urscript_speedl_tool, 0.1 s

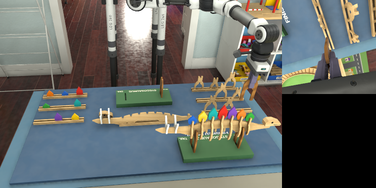R 464 577 865, 0 100 0, 0 0 100, 6. Base. Camera 739, 0 59 81, 100 -1 0

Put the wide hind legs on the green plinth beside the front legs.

speedl(in_tool([0.124, 0.006, -0.186, 0.01, -0.01, 0.52]), a=5)
rq_move(255)
set_base([0.000, 0.000, 0.00])
